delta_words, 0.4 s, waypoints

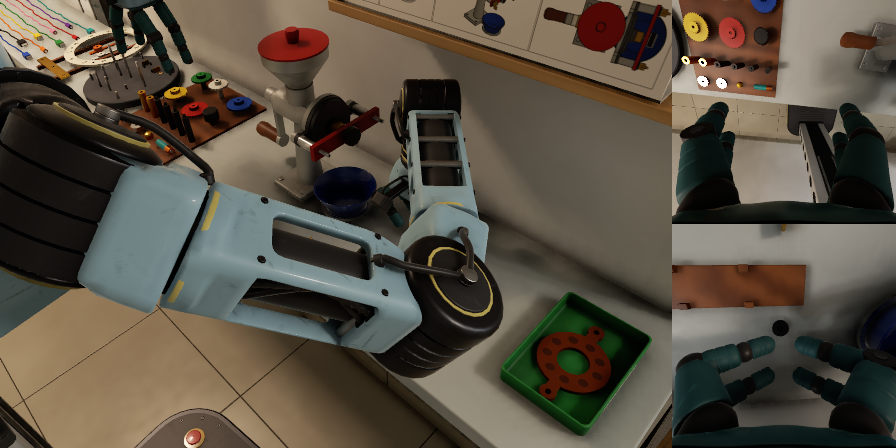R 74 573 583, -5 100 6, -69 -8 72, 16, tips 19 -15 109, 19 17 109, -19 16 109, -19 -17 109. L -334 373 832, 0 100 0, 76 0 -65, 112, tips 19 66 131, 19 -66 131, -19 -66 131, -19 66 131. Base. Camera 595, -6 69 72, 100 8 0

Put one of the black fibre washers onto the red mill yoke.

R right 2 down 9 near 2 tipnear 3 tipright 3 close 3t500500501i500498500m500499500r500502500 L right 0 tipaway 0 B500500500
